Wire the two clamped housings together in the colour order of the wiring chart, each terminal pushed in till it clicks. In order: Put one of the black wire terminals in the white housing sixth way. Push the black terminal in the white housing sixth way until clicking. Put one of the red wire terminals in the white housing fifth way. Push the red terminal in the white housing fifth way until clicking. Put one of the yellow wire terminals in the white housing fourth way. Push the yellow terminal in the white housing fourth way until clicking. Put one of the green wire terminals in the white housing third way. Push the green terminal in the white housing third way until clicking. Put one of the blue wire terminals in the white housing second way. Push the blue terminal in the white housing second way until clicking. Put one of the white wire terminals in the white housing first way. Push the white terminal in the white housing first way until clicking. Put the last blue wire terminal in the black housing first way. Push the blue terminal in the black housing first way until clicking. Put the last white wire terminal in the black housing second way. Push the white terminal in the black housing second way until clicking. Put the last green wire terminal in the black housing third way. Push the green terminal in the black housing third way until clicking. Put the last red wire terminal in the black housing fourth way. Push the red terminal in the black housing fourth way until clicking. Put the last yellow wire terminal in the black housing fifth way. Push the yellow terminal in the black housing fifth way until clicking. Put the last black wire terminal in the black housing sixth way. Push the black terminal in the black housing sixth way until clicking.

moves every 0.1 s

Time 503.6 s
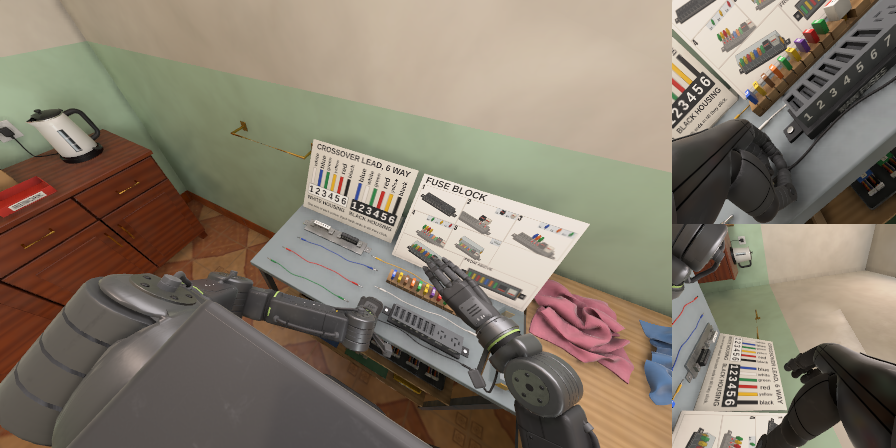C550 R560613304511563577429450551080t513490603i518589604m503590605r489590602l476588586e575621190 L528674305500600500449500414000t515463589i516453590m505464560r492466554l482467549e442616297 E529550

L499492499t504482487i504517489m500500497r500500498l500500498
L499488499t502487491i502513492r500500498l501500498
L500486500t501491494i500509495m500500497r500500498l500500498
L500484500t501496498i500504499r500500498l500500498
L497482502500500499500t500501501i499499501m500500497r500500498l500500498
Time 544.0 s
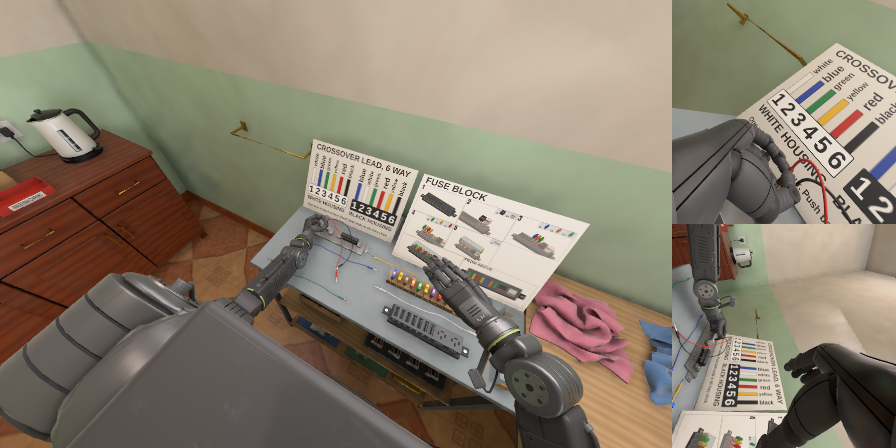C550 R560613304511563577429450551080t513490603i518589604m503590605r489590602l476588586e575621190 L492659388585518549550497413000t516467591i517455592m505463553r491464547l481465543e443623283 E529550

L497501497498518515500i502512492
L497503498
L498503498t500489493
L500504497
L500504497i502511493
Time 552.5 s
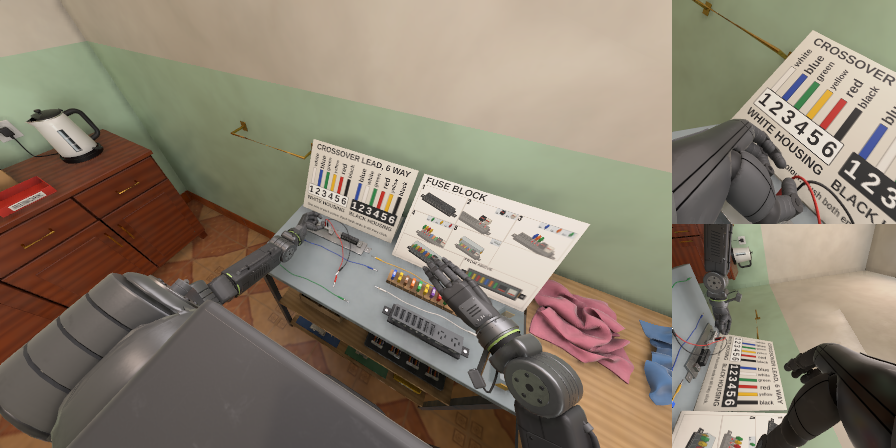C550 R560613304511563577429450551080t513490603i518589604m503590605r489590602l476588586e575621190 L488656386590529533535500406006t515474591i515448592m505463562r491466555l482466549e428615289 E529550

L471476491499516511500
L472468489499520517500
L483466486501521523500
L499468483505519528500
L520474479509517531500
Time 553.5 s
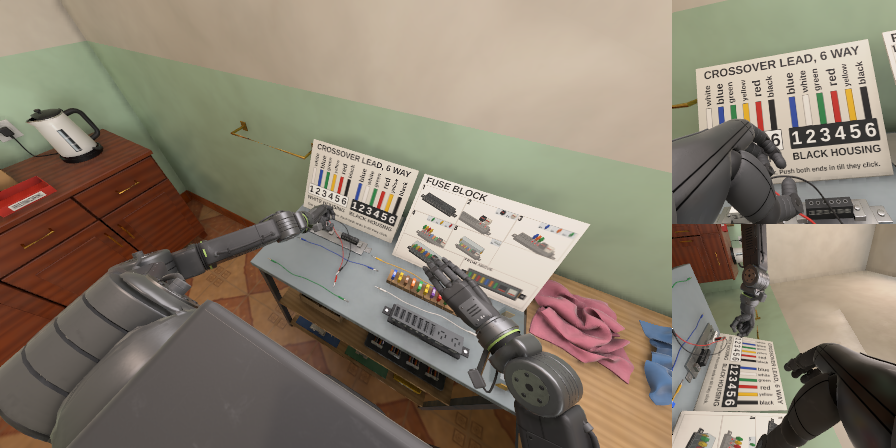C550 R560613304511563577429451551080t513490603i518589604m503590605r489590602l476588586e575621190 L502642370556582511483525405006t515474591i515448592m505463562r491466556l482466549e412599298 E529550

L574501461516513531500
L574511461515513530500
L566526465513511526500
L556540470511509521500
L541546477508507515500e547523493
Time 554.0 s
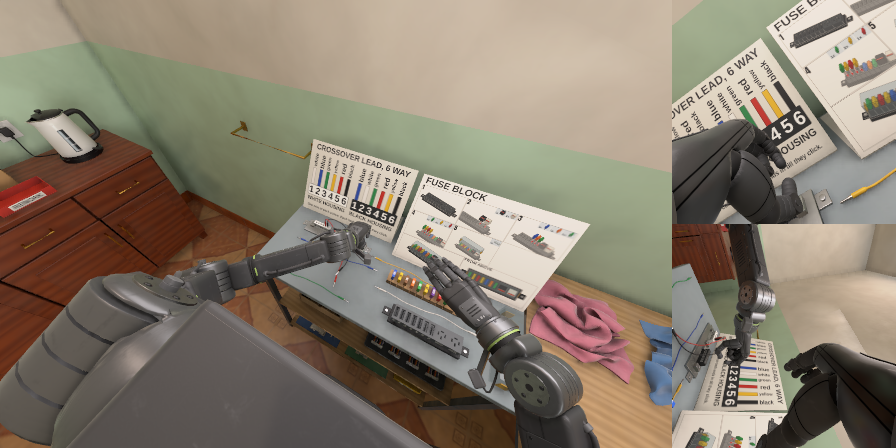C550 R560613304511563577429451551080t513490603i518589604m503590605r489590602l476588586e575621190 L527651357525594522459531414006t515474591i515448592m505463562r491466556l482466549e433611301 E529550

L529544483505505510500e536517492
L516530489503503506500
hold
hold
hold
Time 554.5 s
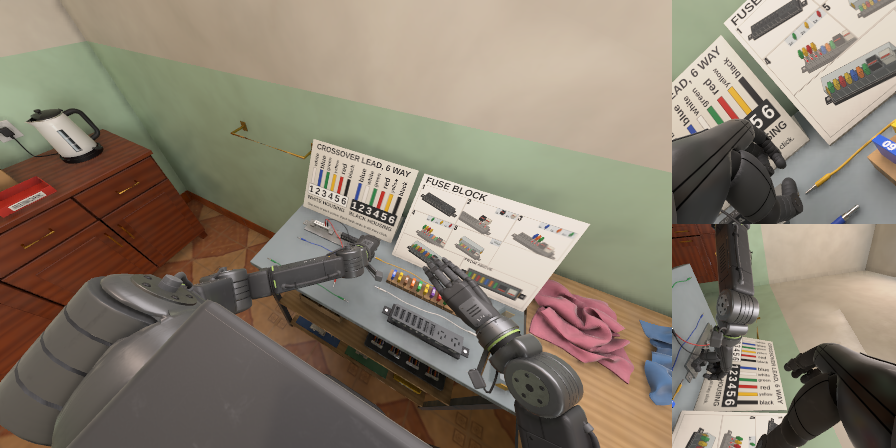C550 R560613304511563577429450551080t513490603i518589604m503590605r489590602l476588586e575621190 L533661354519595524453531417006t515474591i515448592m505463562r491466556l482466549e442616299 E529550

L500500499
hold
L505505501496500503500t500499499i500501499l501501501
L513513503488500510500t500496498i501504498m500500499r500500499l501501500
L519521504482500515500t500499499i500501499m500501500r501500500l501501501
L521525504481500516500t500496499i500504499m500500499r500500498l500500499
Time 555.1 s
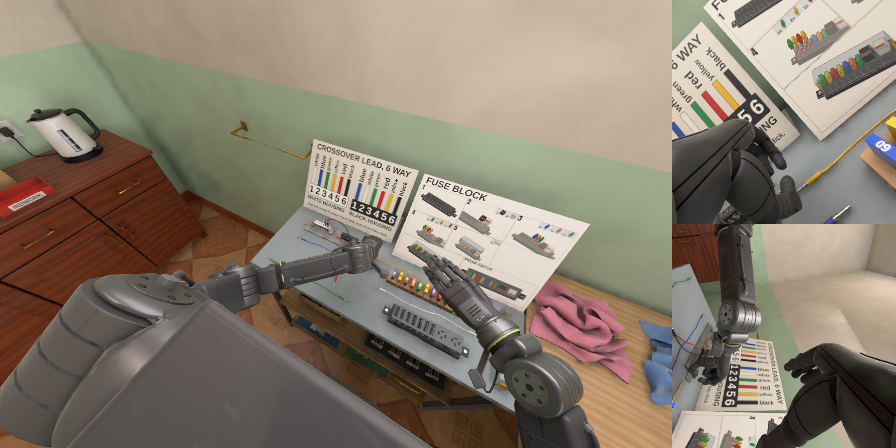C550 R560613304511563577429451551080t513490603i518589604m503590605r489590602l476588586e575621190 L536664355512598515452519414002t515471589i515450590m506463562r492466555l482467550e449615302 E529550

L517525502484501513500t500501501i500498501m500500501r500500501l500500501
L510521501490501508500r500500501
L504517499r500500501l500500501
L501514499498500502500
L500510499t500501500
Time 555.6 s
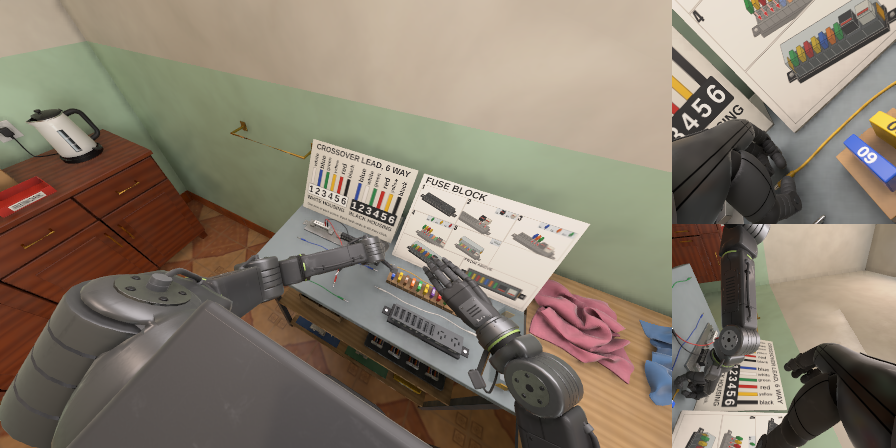C550 R560613304511563577429450551080t513490603i518589604m503590605r489590602l476588586e575621190 L540673355500600500450500413004t515472590i515448591m506463562r492466556l482467550e459613305 E529550

hold
hold
hold
Li499500501
hold
hold
hold
L499501499
L499502499
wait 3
Lt500495500i500504501
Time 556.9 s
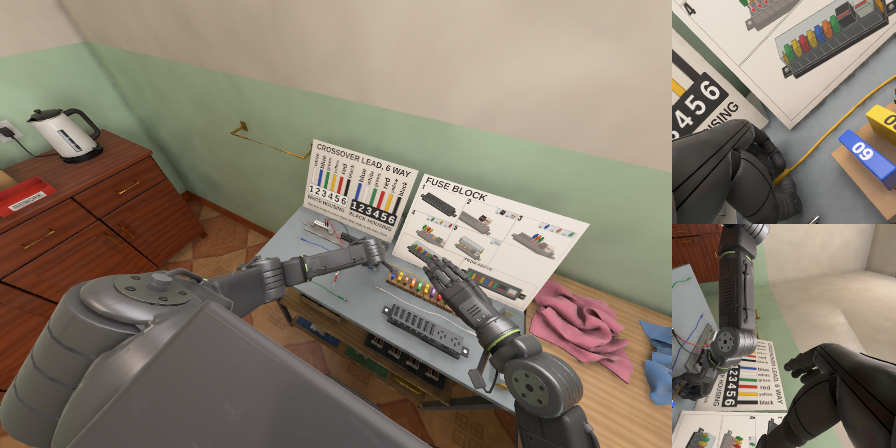C550 R560613304511563577429450551080t513490603i518589604m503590605r489590602l476588586e575621190 L540675355500600500450500413004t515473590i515449591m506463562r492466556l482467550e460613305 E529550

L499501499
Li500504501
Lt500497500i500504500
Li501504500
L499501499t500500499i500501499
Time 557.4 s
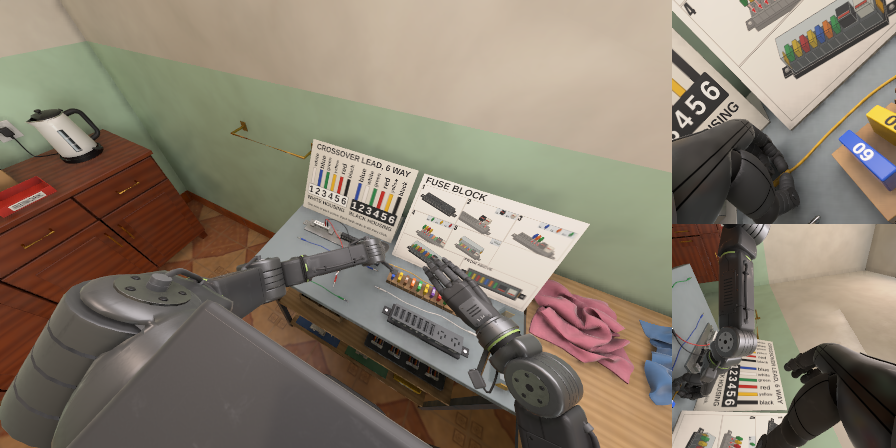C550 R560613304511563577429450551080t513490603i518589604m503590605r489590602l476588586e575621190 L540675355500600500450500413000t515468591i516454591m506463562r492466556l482467550e460613305 E529550

Lt500498498i500502499m500500498r500500498l500500498
Lm500500497l501500498
Lt501496498i501503499r500500497
Lt501497499m500500497l501500498
Lm500500497r500500498
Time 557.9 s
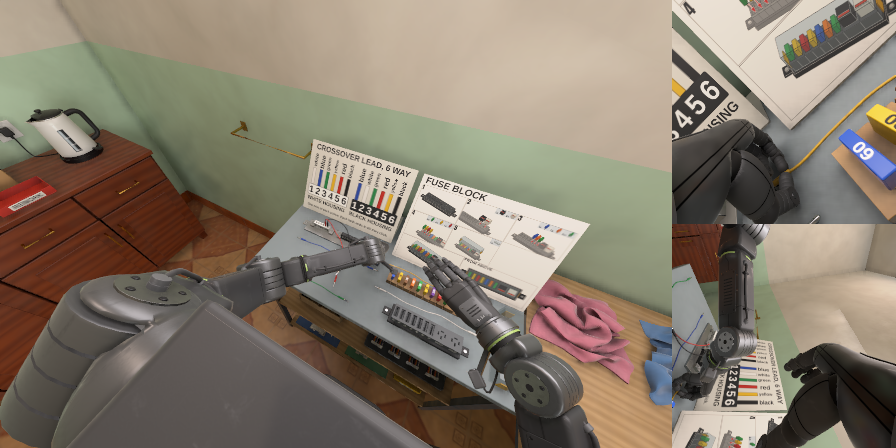C550 R560613304511563577429450551080t513490603i518589604m503590605r489590602l476588586e575621190 L540675355500600500450500413000t515468590i516454591m506463559r492466553l483467548e460613305 E529550

Li500503499r500500498l500500498
Lm500500497r500500498l500500498
Lr500500498
L499500499t501495498i501505498r500499498l500499499
L499496499
